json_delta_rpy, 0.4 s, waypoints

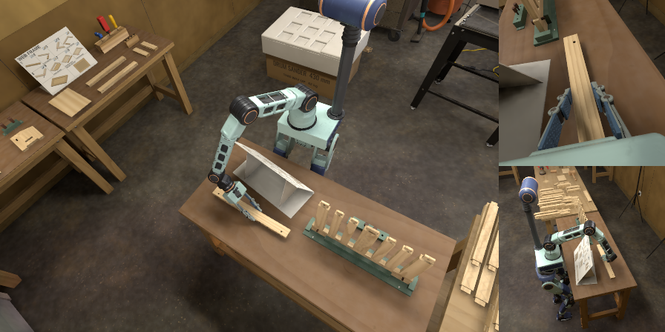R 520 -4 44, 4 68 -74, 100 -5 1, 44. Base. Camera 956 412 1353, -42 -37 -83, -53 84 -11

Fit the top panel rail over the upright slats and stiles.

{"arm": {"position": {"x": 22.6, "y": 38.9, "z": 127.4}, "rotation": {"roll": -17.8, "pitch": 5.6, "yaw": 19.1}, "grip": 0.25}, "base": {"forward": -0.1, "left": 0.1, "turn_left": 0.0}}
